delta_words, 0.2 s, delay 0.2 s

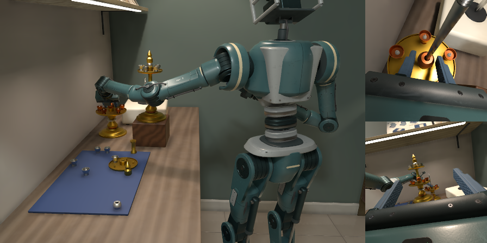R 227 272 1467, -91 -38 17, 18 -1 98, 110. L -376 417 1547, -5 67 74, 100 0 7, 43. Base. Camera 577, 0 31 95, 100 0 0

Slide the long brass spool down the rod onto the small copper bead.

R right 0 L up 8 near 6 tipaway 0 B500500500
